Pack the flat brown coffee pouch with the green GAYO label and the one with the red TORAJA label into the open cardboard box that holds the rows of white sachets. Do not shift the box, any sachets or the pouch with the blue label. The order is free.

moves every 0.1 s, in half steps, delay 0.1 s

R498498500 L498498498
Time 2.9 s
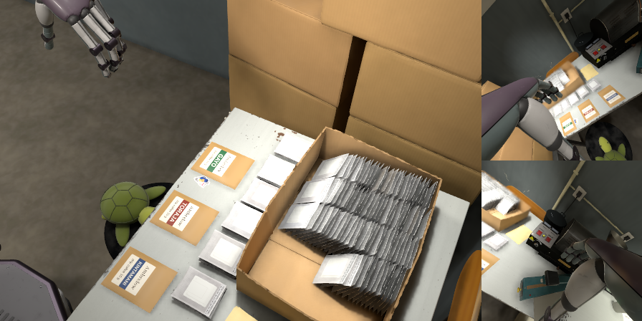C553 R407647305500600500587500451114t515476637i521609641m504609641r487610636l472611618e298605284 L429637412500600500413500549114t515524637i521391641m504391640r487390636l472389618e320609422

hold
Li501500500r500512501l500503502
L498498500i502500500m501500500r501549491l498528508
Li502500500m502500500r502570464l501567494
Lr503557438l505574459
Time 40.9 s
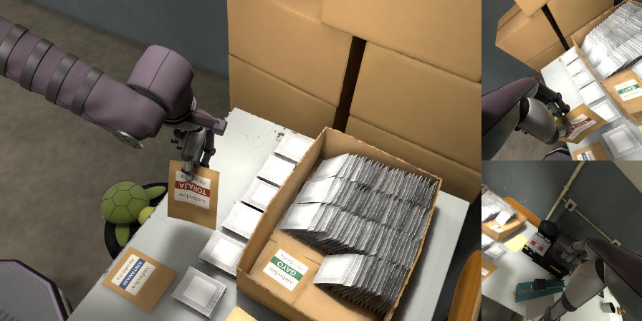C553 R407618305500600500587500451114t515476637i521609641m504609641r487610636l472611618e298576284 L478678379485594471457467416000t514469640i525458641m506457641r491465560l478466555e384590384

L560492450510590490500
L560494452508590488500
L558494452506590486500
L558496452504590486500
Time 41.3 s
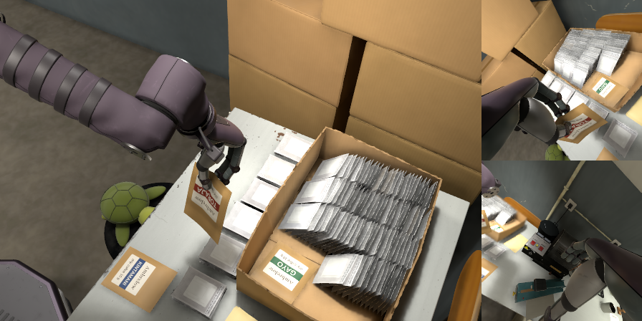C553 R407618305500600500587500451114t515476637i521609641m504609641r487610636l472611618e298576284 L488676372478596485422473444000t514469640i525458641m506457641r491465560l478466555e388593382

L558494452504590486500
L558496452502588486500
L562500450500588486500
L568504448498588488500
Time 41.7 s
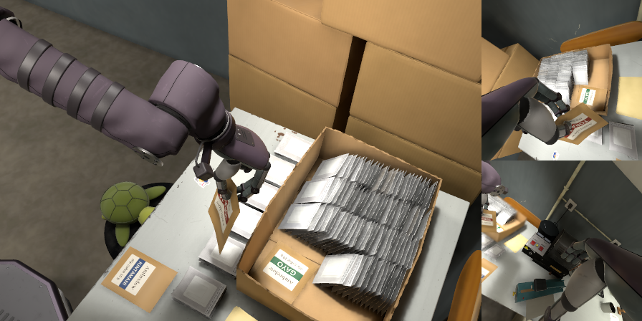C553 R407618305500600500587500451114t515476637i521609641m504609641r487610636l472611618e298576284 L497676365480598498403480486000t514469640i525458641m506457641r491465560l478466555e393597384

L572510448498584490500
L572514450498578494500
L560516458496562496500
L544514470496546498500
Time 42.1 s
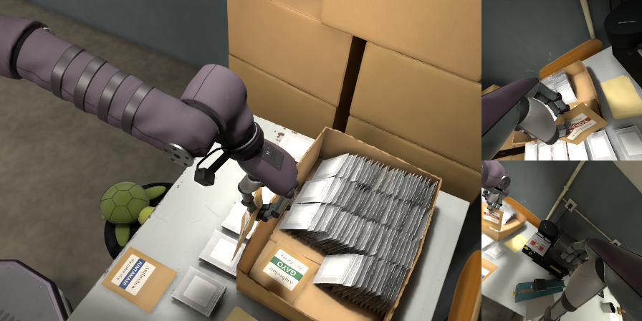C553 R407618305500600500587500451114t515476637i521609641m504609641r487610636l472611618e298576284 L508677358486599505406485530000t514469640i525458641m506457641r491465560l478466555e402608385

L526510484
L512504492498514498500
hold
hold
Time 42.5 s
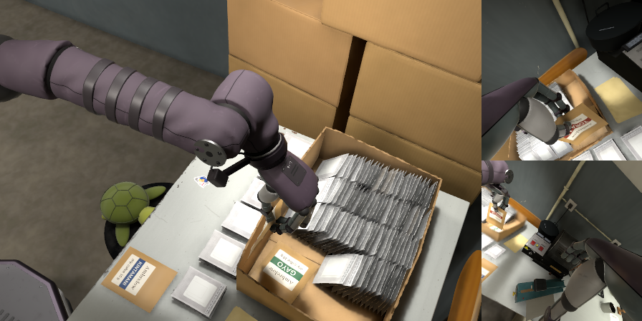C553 R407618305500600500587500451114t515476637i521609641m504609641r487610636l472611618e298575284 L514680354487599507414486548000t514469640i525458641m506457641r491465560l478466555e409619383

hold
hold
hold
hold
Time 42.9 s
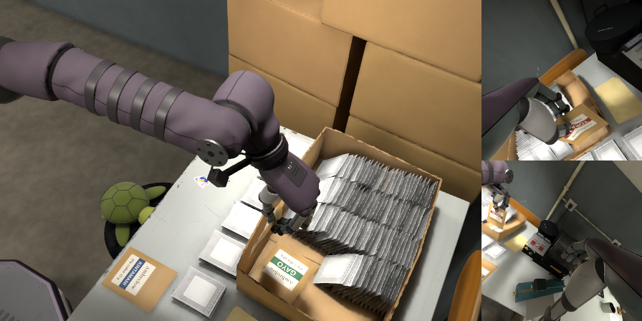C553 R407618305500600500587500451114t515476637i521609641m504609641r487610636l472611618e298575284 L515680354488599507414486549000t514469640i525458641m506457641r491465560l478466555e409619383

hold
hold
hold
hold
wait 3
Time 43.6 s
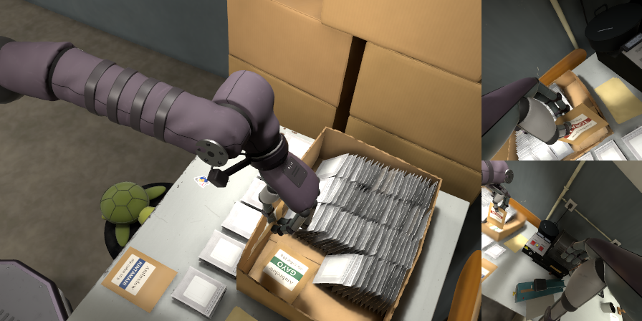C553 R407618305500600500587500451114t515476637i521609641m504609641r487610636l472611618e298575284 L515680354488599507414486549000t514469640i525458641m506457641r491465560l478466555e409619383

hold
hold
hold
hold
